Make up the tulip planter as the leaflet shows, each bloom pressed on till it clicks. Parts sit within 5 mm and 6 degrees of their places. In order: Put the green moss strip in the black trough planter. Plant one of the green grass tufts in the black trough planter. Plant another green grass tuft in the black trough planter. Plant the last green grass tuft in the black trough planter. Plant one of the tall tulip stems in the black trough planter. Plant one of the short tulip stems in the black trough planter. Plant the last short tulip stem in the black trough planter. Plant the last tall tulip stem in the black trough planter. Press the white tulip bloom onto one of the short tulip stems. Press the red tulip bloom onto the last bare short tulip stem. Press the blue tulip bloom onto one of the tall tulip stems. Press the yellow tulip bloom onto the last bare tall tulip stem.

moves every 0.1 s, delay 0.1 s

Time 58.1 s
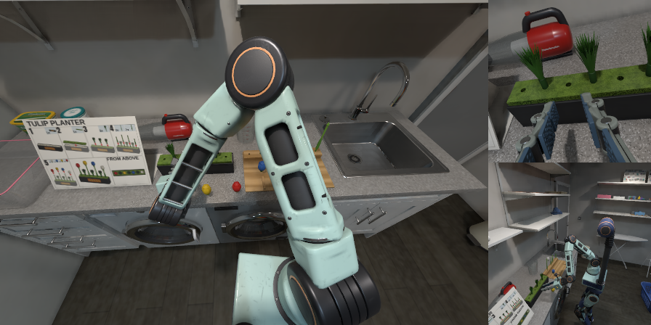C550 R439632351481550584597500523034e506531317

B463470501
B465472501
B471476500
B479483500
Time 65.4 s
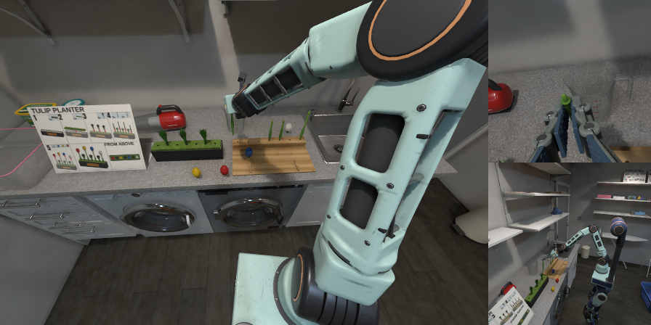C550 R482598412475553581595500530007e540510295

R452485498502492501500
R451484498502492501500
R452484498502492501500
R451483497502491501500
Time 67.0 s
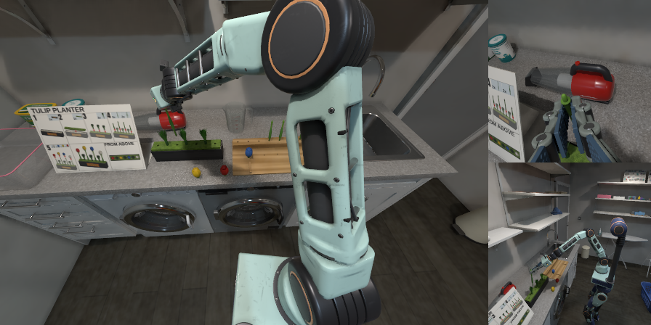C550 R421591400448555565578500563007e518516301

hold
R501501500
hold
hold
hold
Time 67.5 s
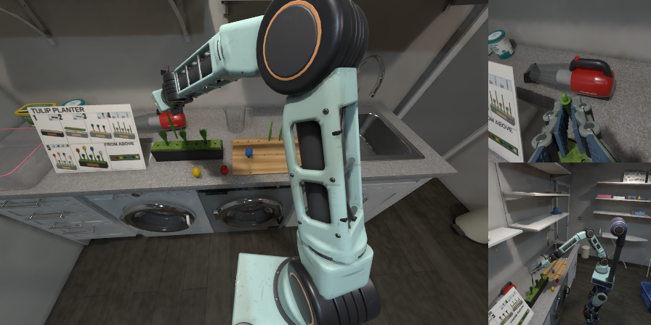C550 R422592400448556564578500563007e518516302

R501500501
hold
R501500501
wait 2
R499503494
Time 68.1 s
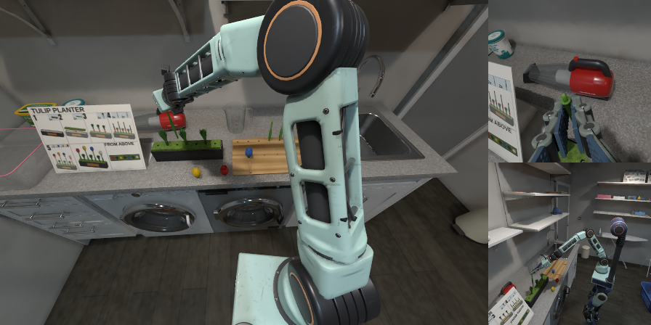C550 R422592400448556565578500563007e518516302

R497506489
R496508488
R497509491
R500509496
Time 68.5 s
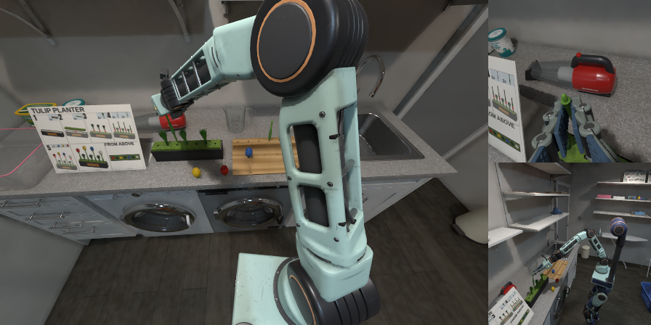C550 R421595396448556565578500562007e516515300

R501509498
R500509500
R499510500
R500511500
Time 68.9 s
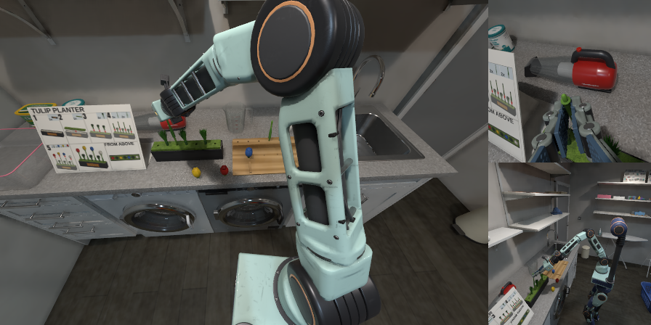C550 R421599396448556565578500562007e516517302

R500512500
R500516500
R500518500
R500517500
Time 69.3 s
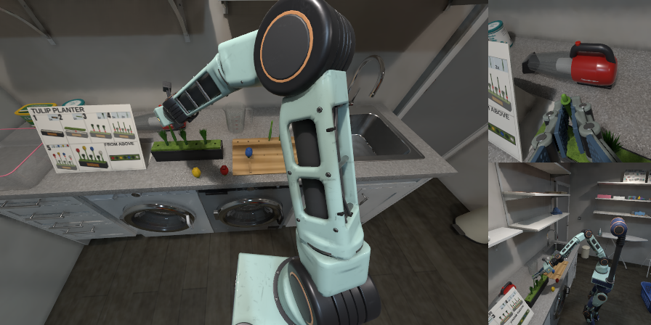C550 R421605396448556565578500562007e518520308

R500514500
R500509499
hold
hold
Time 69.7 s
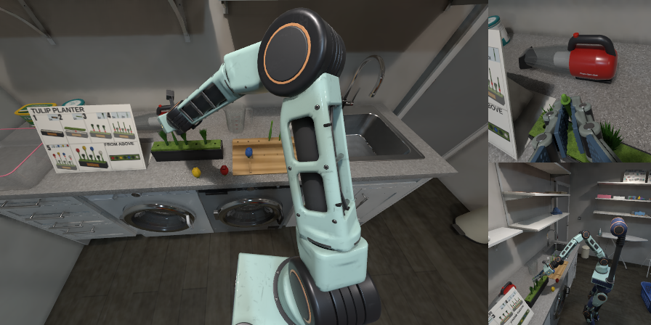C550 R421610396448556565578500562007e519523311

hold
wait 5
R500500499500500500515
R500501499500500500509
R500500500
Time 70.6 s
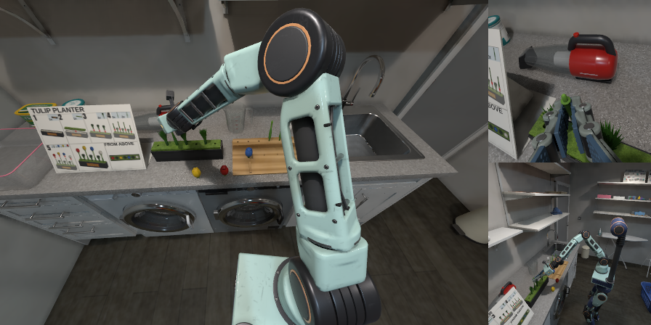C550 R421610395448556565578500562012e519523311

hold
hold
hold
R506494493
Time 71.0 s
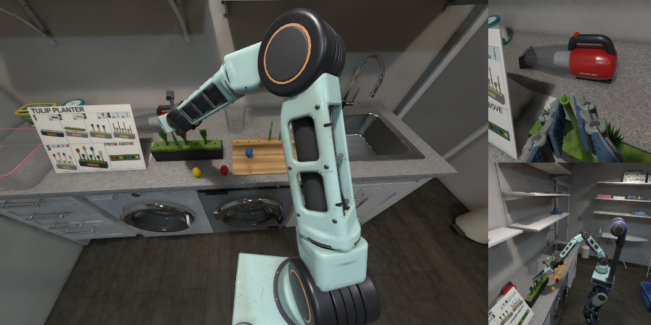C550 R421610395448556565578500562016e519522311

R513487485500500500520
R519481479
R523482479500501500500
R532488484499503500500
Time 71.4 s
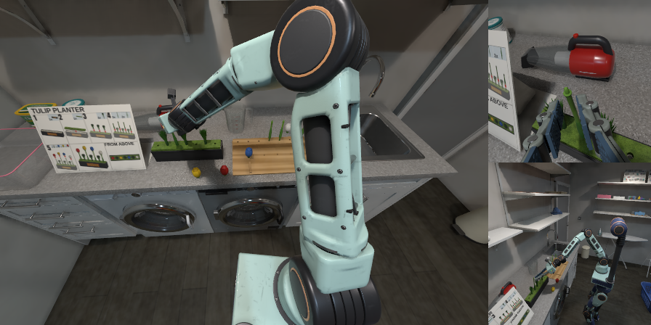C550 R427604388448556565578500562033e525515302

R541494491499505500500
R548502500500507500500
R553508505500509499500e517492486
R554510507500510499500
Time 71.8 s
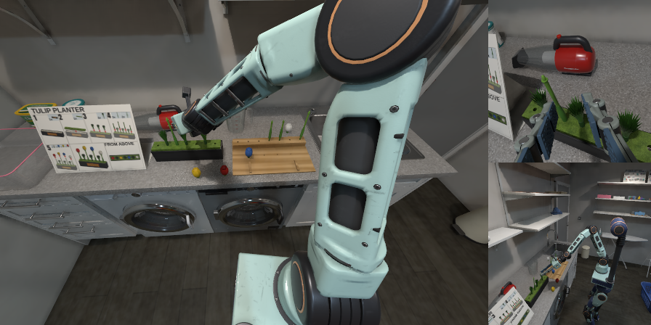C550 R445603385454556569583500555036e534510294

R554509508500510500500
R554510510499510500500
R553511510499511500500
R552510510500511500500
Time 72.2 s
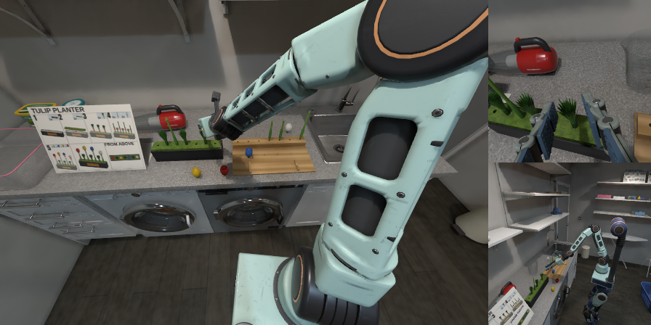C550 R469607389465556575591500542036e541508291

R553510510500510499500
R555511510500511499500
R554511509500511500500
R552511509500510500500
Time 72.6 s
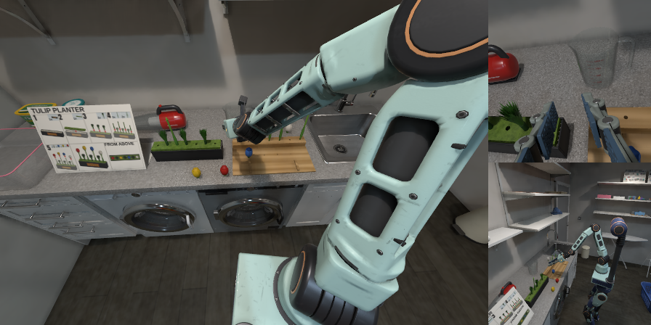C550 R493611393477556580596500527036e548509290

R553510510500510500500
R554511510500511500500
R553511511500511499500
R549510511500509499500
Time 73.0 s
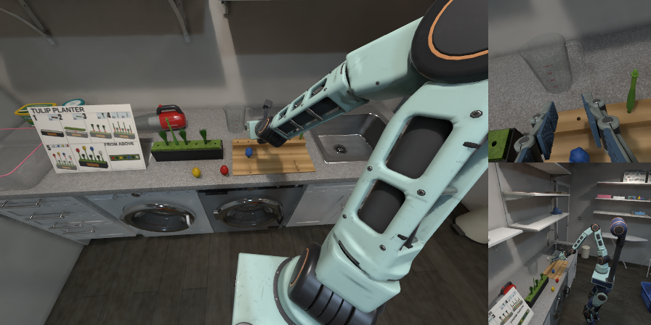C550 R516616397490556582599501512036e556511291

R544509511500508500500
R533507509500507500500
R520504506
R509501503500502499500
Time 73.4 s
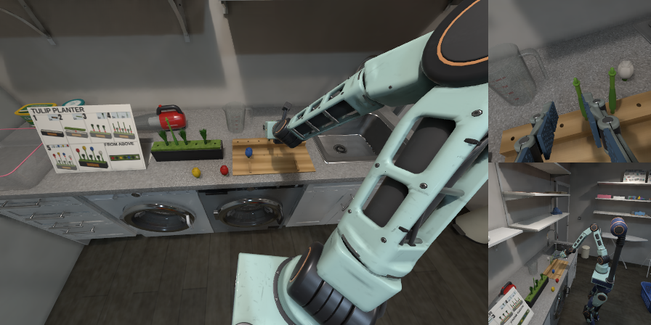C550 R534620401499556583600500501036e561513293

hold
hold
hold
R500506509500500500492
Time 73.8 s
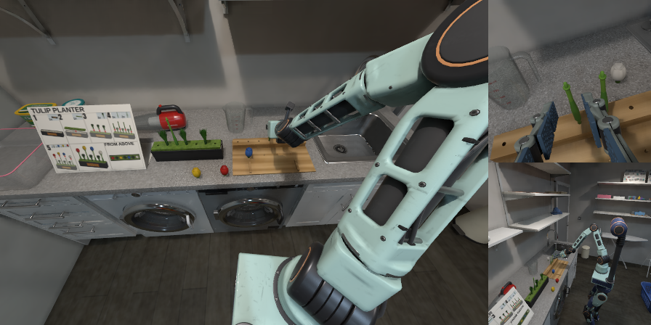C550 R535620401500556583600500500036e561513293

R499512517
R499513519
R500510515
R500507512e500509513
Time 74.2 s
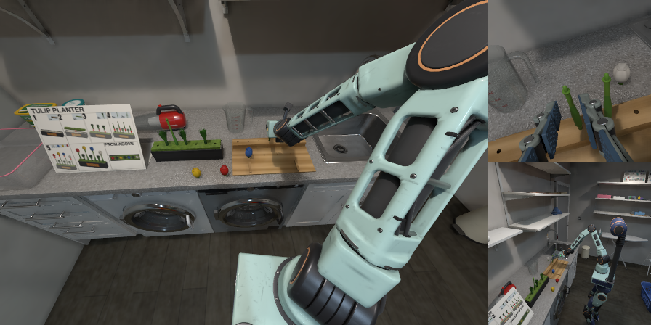C550 R535624408500556583600500500028e563519300

R500507511e499507511
R499504507
R500501502
hold
